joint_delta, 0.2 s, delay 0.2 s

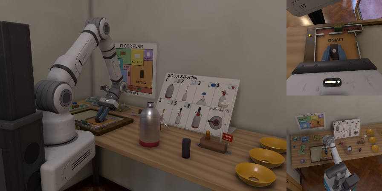R joints 5 44 106 11 74 8, 434 7 37, -66 25 -71, 36 93 0, 23. Torso joints 428. Base. Camera -633 -531 422, 94 26 -21, 27 -96 2

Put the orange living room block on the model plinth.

R501500501499499500515 B500500500
